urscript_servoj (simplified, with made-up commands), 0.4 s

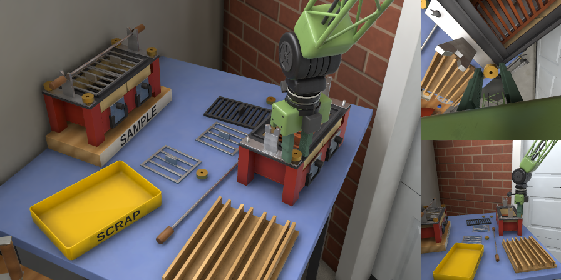R joints 4 33 112 0 35 168, 772 -47 127, 0 0 -100, 15 -99 0, 33. Torso joints 560. Base. Camera 65 416 797, 74 -29 -60, -35 -94 1
servoj([0.0647, 0.5674, 1.9567, -0.0026, 0.6196, 2.9300])
rq_move(173)
set_torso([0.560])
set_base([0.000, 0.000, 0.0000])

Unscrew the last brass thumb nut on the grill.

servoj([0.0646, 0.5673, 1.9567, -0.0032, 0.6195, 2.9253])
rq_move(254)
set_base([0.000, 0.000, -0.0002])
